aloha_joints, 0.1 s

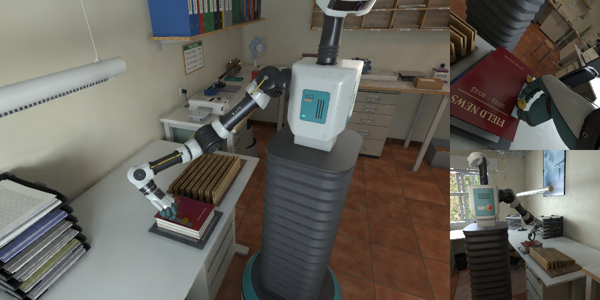R joints 30 36 48 62 -104 -121, 381 -460 97, 0 0 -100, -16 99 0, 20, tips 15 27 124, 24 63 126, 6 61 125, -10 40 65, -21 39 59. Torso joints 439. Base. Camera 882 179 864, -71 -48 -51, -54 84 -4
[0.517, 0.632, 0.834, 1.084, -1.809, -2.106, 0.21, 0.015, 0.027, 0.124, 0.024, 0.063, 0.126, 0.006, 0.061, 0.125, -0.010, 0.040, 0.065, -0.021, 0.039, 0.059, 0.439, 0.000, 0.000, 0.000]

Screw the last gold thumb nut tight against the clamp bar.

[0.282, 0.743, 1.100, 1.350, -1.552, -1.675, 0.02, 0.017, 0.047, 0.118, 0.022, 0.050, 0.122, 0.005, 0.053, 0.121, -0.010, 0.040, 0.063, -0.021, 0.039, 0.056, 0.439, 0.000, 0.000, 0.000]
